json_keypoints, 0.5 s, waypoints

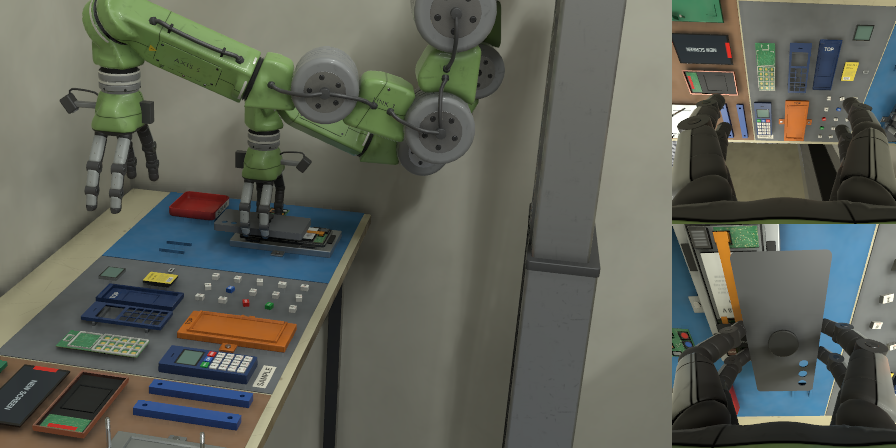R 431 -103 924, 0 0 -100, 0 100 0, 76, tips 18 -47 146, 18 45 147, -18 45 147, -18 -47 146. L 542 283 1110, 0 0 -100, 0 -100 0, 126, tips 18 74 147, 18 -74 147, -18 -74 147, -18 74 147. Base. Camera -27 1606 1616, 17 -92 -37, -98 -20 4
{"right": {"points": [430.7, -102.7, 1043.6, 430.9, -150.9, 923.7, 430.9, -55.0, 923.5], "thumb": [18.4, -46.5, 146.4], "index": [18.4, 45.4, 146.6], "middle": [-18.4, 45.3, 146.6], "ring": [-18.4, -46.6, 146.5]}, "left": {"points": [542.4, 283.2, 1230.0, 542.2, 210.4, 1109.9, 542.2, 356.5, 1110.1], "thumb": [18.4, 74.0, 146.6], "index": [18.4, -74.1, 146.5], "middle": [-18.4, -74.1, 146.5], "ring": [-18.4, 74.1, 146.5]}, "base": [0.0, 0.0, 0.000]}

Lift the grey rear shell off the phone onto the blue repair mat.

{"right": {"points": [468.6, -35.2, 1016.7, 469.0, -75.4, 896.6, 469.1, 5.6, 896.8], "thumb": [18.4, -27.0, 144.4], "index": [18.4, 15.8, 141.6], "middle": [-18.4, 15.8, 141.6], "ring": [-18.4, -16.0, 141.5]}, "left": {"points": [542.7, 284.1, 1229.7, 542.4, 211.2, 1109.6, 542.3, 357.3, 1109.8]}}
